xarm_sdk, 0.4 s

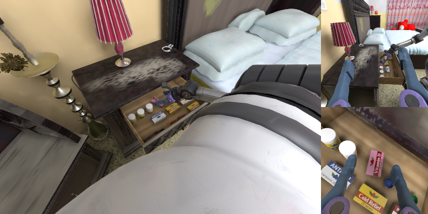R 419 -399 86, 69 16 -71, 23 -97 1, 79. L 546 70 458, -10 -99 -7, -97 8 23, 100. Camera 91 -52 648, 41 -42 -81, -72 -70 0
right.set_servo_cartesian([418.8, -398.9, 85.9, 179.2, -45.1, 13.8])
right.set_gripper_position(668)
left.set_servo_cartesian([546.4, 70.4, 458.2, 106.5, -75.9, -21.5])
left.set_gripper_position(850)

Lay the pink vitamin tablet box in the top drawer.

right.set_servo_cartesian([382.2, -392.0, 165.9, 179.2, -45.0, 13.8])
left.set_servo_cartesian([546.4, 70.4, 458.3, 106.6, -75.9, -21.6])
